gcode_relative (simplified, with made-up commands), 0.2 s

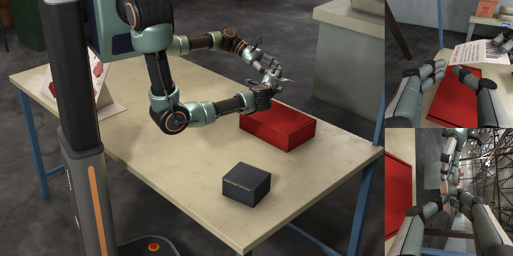R 601 -62 257, 72 67 -16, 17 5 98, 0, tips 0 -8 145, 12 5 147, -12 7 146. L 667 27 232, 46 -80 -38, -87 -50 0, 12, tips 0 15 145, 12 -14 147, -12 -14 147. Base. Camera -364 -1382 1048, 37 77 -52, 90 -44 -3

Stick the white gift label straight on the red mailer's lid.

T1 G91 G1 X-0.5 Y-2.9 Z0.0 A0.2 B0.0 C0.0 S0.0
T2 G91 G1 X-0.5 Y-2.8 Z0.4 A0.2 B0.0 C0.0 S12.0
M100 (base) -0.3 -3.0 0.0
